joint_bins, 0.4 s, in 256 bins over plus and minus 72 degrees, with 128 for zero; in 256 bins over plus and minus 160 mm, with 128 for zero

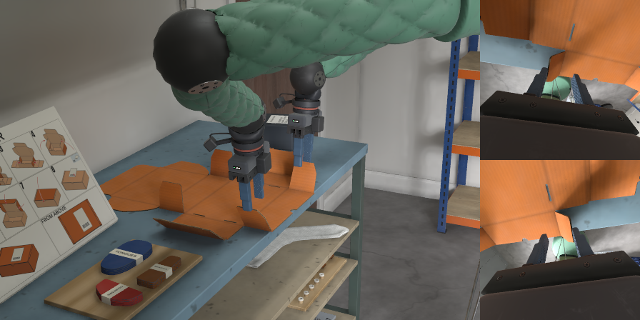R joints 78 26 -106 104 76 -65 68, 659 47 81, -3 13 -99, 23 -96 -13, 47. L joints 81 64 -114 120 71 -58 74, 594 312 80, 3 -13 -99, 24 -96 13, 47. Torso joints 861. Base. Camera -385 1430 724, 63 -69 -35, -75 -67 -2

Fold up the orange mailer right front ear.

124 125 133 126 131 134 127 77 127 124 129 127 130 138 130 77 126 128 128 128
